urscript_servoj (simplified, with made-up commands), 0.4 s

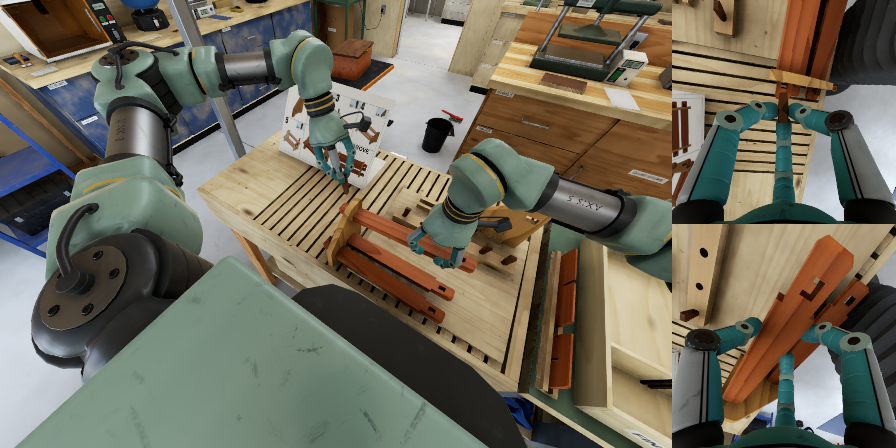R joints 86 13 -87 110 -135 114 60, 422 11 159, 7 0 -100, -100 3 -7, 41, tips 0 -35 147, 20 16 144, -20 16 144. L joints 100 63 -96 107 -96 94 -126, 445 279 227, -4 -35 -93, -75 -60 26, 8, tips 0 13 146, 12 -8 146, -8 -5 145. Torso joints 487. Base. Camera 87 44 613, 48 33 -81, 57 -82 0
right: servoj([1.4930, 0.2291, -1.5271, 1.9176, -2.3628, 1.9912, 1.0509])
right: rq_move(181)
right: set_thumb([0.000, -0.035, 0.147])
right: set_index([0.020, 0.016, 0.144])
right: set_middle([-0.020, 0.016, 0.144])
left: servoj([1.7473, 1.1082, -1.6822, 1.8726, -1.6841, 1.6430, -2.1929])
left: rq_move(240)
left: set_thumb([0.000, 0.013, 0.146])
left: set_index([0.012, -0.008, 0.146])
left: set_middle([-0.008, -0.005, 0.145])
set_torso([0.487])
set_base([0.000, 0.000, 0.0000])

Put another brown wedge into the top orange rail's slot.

right: servoj([1.4946, 0.2292, -1.5265, 1.9173, -2.3613, 1.9924, 1.0493])
right: rq_move(208)
right: set_thumb([0.000, -0.021, 0.143])
right: set_index([0.020, 0.006, 0.143])
right: set_middle([-0.019, 0.007, 0.142])
left: servoj([1.6618, 1.1305, -1.6829, 1.8930, -1.6678, 1.5399, -2.4073])
left: rq_move(255)
left: set_thumb([0.000, 0.011, 0.146])
left: set_index([0.009, -0.005, 0.145])
left: set_middle([-0.006, -0.004, 0.144])
set_base([0.000, 0.000, 0.0002])
